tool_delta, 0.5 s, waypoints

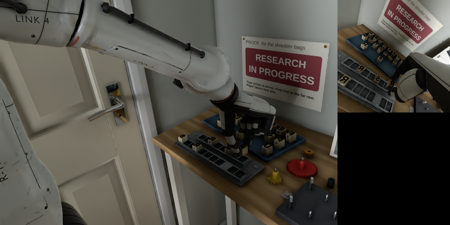R 140 429 595, 0 100 -1, 81 1 59, 8, tips 22 46 176, 23 86 177, 10 64 89, -15 61 80, -31 60 72. Camera 494, -7 45 89, 99 15 0

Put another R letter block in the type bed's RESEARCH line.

R500501516500500502492t501511497i501490497m500500500r500500500l501500500
